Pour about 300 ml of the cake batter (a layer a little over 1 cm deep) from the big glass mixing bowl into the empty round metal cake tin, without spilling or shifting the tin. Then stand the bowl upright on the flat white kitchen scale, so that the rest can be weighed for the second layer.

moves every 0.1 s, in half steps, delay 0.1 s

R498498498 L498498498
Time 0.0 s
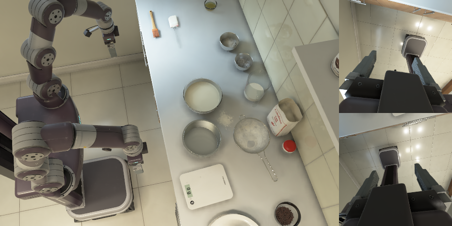C565 R462774330499600500520500402094e405682315 L424793472499600499520500402094e392689432

R501498488500504500500 L507500491502506500500
R503500473500510500500 L520504481504514498500
R507500455500516500500 L537510469503522496500
R508500437500522500500 L551512459505530493460
R507498423500526500500 L559514454507536493460
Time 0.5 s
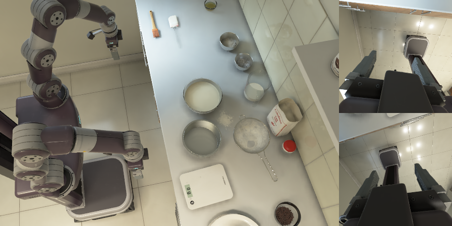C565 R463774324499600500511500401094e406682314 L430795468501600502508501400080e394689431

R504498415500530500500 L561516452507538493470
R500498417498530498500 L561518452507538491500
R495500424498526498500 L561520454507536489500
R493498440498522500500 L561520456507536489500
R493498457498516500500 L563522456509538491500
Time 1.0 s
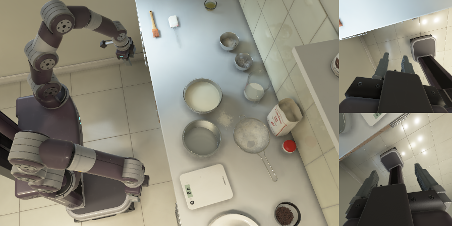C565 R464774303500600501486501401094e406682309 L447800456509599507474509404035e401691426

R495498474498508500500 L565524456509538489500
R497500488 L565526456507538489500
L565526456508536487500
L565528456508536487500
L565528458508536487500
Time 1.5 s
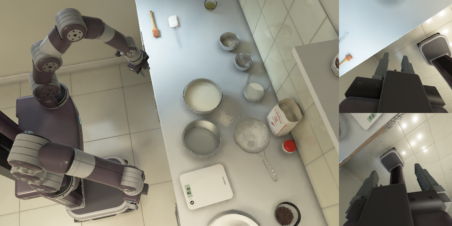C565 R464774299499600500481500402094e406682307 L464807444521597510445520419035e411696422

L566532460510536487500
L566534462512534484500
L564538462512534484500
L562540466512534484500
L563542468512534482500
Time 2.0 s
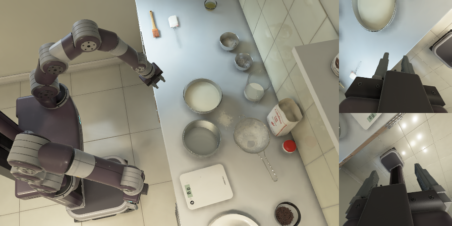C565 R464774299499600500481500402094e406682308 L482817434535593510425534443035e422705418

Re502498500 L561546472514532482500e535558490
Re504498500 L558550477516532482500e531564488
L552552484518530482500
L547554488520528481500
L537548493516522482500
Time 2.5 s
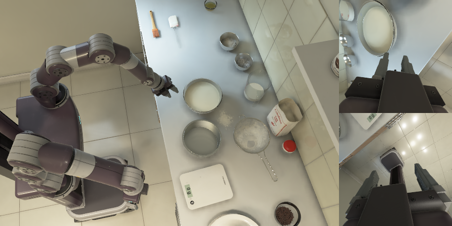C565 R464774299500600500481500402094e406681307 L498831428551586510419551472035e432720416

L528538499512516486500
L514524502509510491500
hold
hold
hold
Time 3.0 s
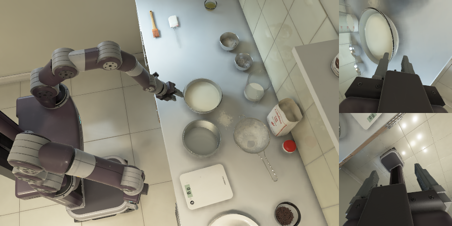C565 R464774299499600500481500402094e406681307 L503838428559580511421560485035e437731416

hold
R498498500
R496496500 L498498500
hold
hold
hold
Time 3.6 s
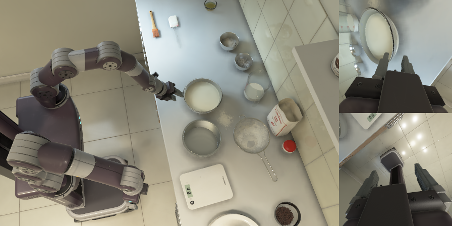C565 R463774299499600500481500402094e405681308 L503838428559580511421560485035e437731416

hold
L508512503
L521526507
L529536509500502500500
L531540508
L531540508
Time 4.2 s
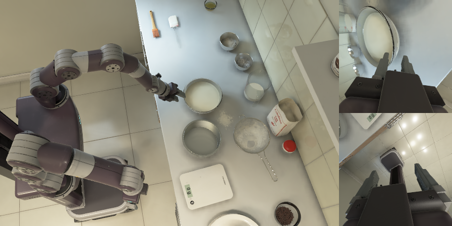C565 R463774299499600500481500402094e405681308 L508843429559580511421560486035e439737416

L527538507
L523532505
L519526504
L515520504
L512518503500500498493
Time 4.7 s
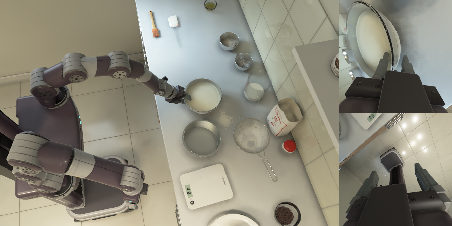C565 R463774299499600500481500402094e405681308 L515853430559580511421560486035e443749417

L508512503
L506508501500500500488
L502504502
L502506500500500498492
L502506502502500498493
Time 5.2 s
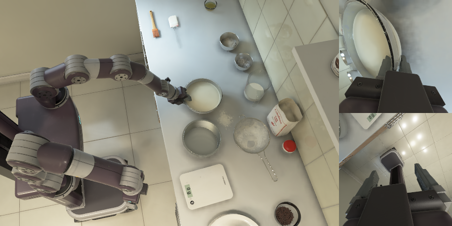C565 R463774299500600500481500402094e405681308 L518856431559580510421559486024e443754417

L504502501502500498490
L504500501500500496490
L504498501500500496490
L504488501
L502482502
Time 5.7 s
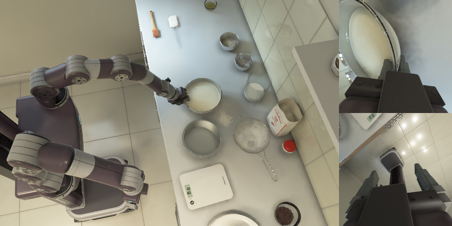C565 R464774299499600500481500402094e406681307 L517857431557581510420558486019e443754417

L502474502
L502464502501500492504
L502452500
L502448500503500490490
L500438500
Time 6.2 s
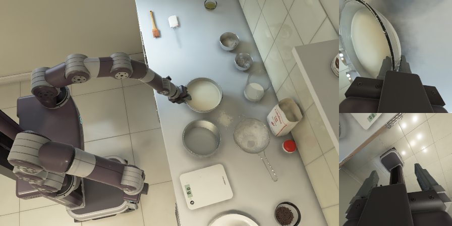C565 R464774299499600500481500402094e405681308 L518853431556582510419557485023e443750417

L500436500
L502442500
L502458500
L502472500
hold
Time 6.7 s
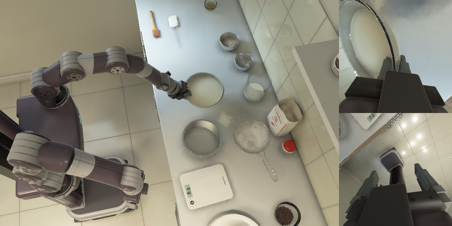C565 R464774299499600500481500402094e405681308 L517842431556582510419557486021e441740417

hold
hold
L498486500503500488500
L498480498
L495472493501500492500
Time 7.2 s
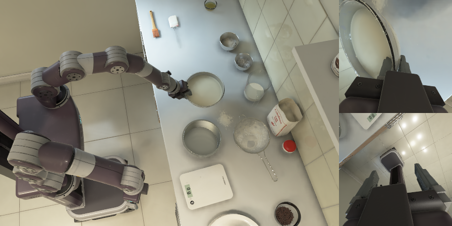C565 R464774299499600500481500402094e405681308 L518841431557581510420558486022e441740417

L492460483501502494500
L485452474501504496500
L477452457500508496500
L468462435500512496500
L458474419502516498500
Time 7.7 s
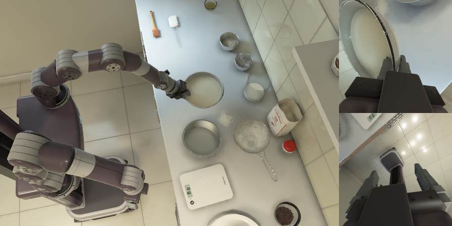C565 R464774299499600500481500402094e405681308 L515833426556582508419557488022e438731414

L450484407500518500500
L450488403500518498500
L450490403500520498500
L453490409500520498500
L456490417500518498500
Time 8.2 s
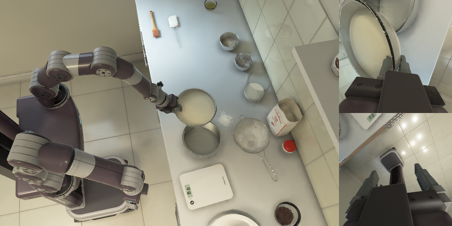C565 R464774299499600500481500402094e405681308 L503830402553585499415553501022e434723403

L461490430500514496500
L467490442500512496500
L474490455500510496500
L482490466499508494500
L487492479499506492500
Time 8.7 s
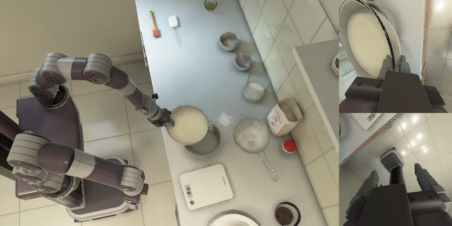C565 R464774299499600500481500402094e405681308 L494830385549587493414549512022e431719394

L491492493
L496488499
hold
L500488500497500488500
L498490500
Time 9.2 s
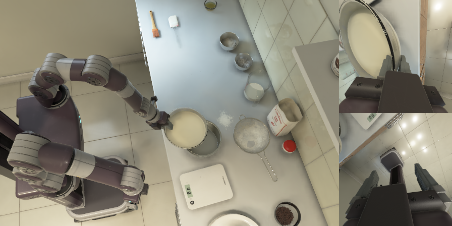C565 R464774299499600500481500402094e405681308 L492830382548587492414549515022e430719392

hold
hold
L500488500499500490500
hold
L498490500500500496500
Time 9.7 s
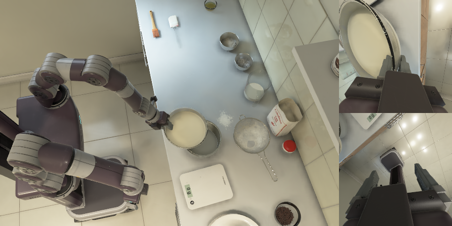C565 R464774299499600500481500402094e405681308 L492830382550586491415550514022e430719393

L496488500502502504500
L496482499503502508500
L496474499501500508500
L496470500501500510500
L498470500501498510500
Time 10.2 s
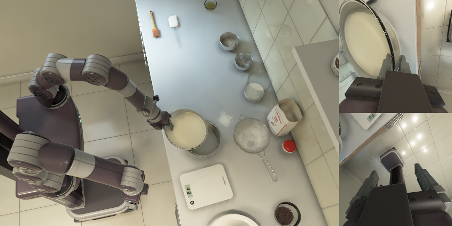C565 R464774299499600500481500402094e405681308 L492829382540592493410540516022e430718392

L500470500503500510500
L500472498501500510500
L502474498501500508500
L502478500501500506500
L502478500500500502500
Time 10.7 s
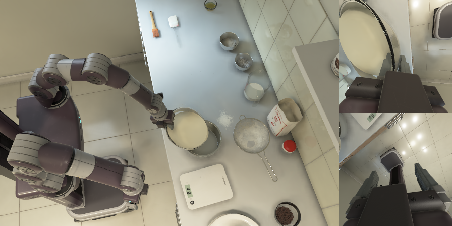C565 R464774299499600500481500402094e405681308 L491824382523597496404523517022e431717392

L500478502500500502500
L502480502500500500500
L502482500500500500500
L504482500500500500500
L504482500500500498500
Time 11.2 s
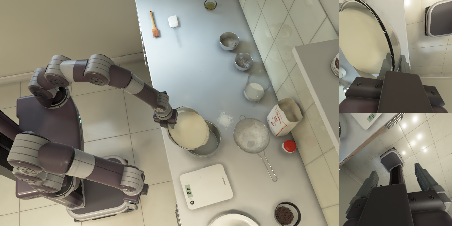C565 R464774299499600500481500402094e405681308 L492821382512599498402513517022e433718392

L502484500500500496500
L500486500500500496500
L502486500500500496500
L500488500
L500488500499500494500
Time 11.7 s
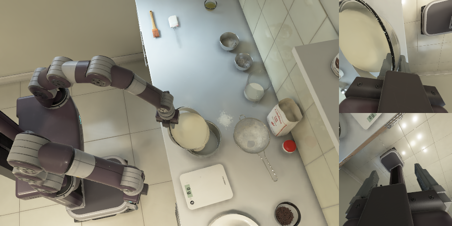C565 R464774299499600500481500402094e405681308 L493820381507600499402507517021e434719392

hold
hold
hold
hold
hold
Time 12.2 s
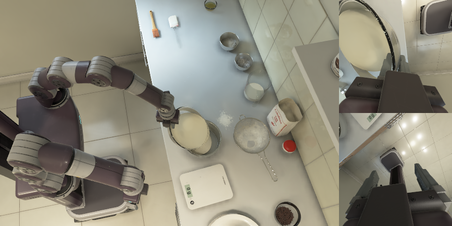C565 R464774299499600500481500402094e405681308 L493819381507600499402507517021e434719391

hold
hold
hold
hold
hold
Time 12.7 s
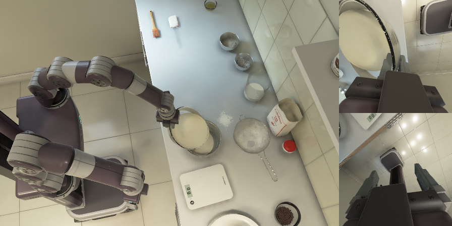C565 R464774299499600500481500402094e405681308 L493819381507600499402507517020e434719391

hold
hold
hold
hold
hold
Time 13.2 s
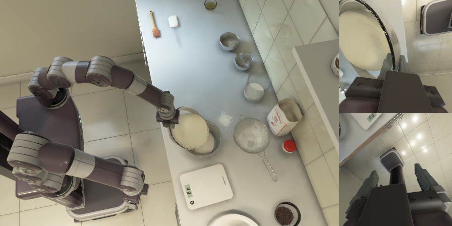C565 R464774299499600500481500402094e405681308 L493819381507600499402507517020e434719391

hold
hold
hold
hold
hold
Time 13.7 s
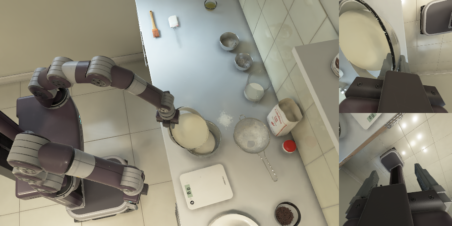C565 R464774299499600500481500402094e405681308 L493819381507600499402507517020e434719391

hold
hold
L498494502497500494500
L496496502
L496494502499498494500
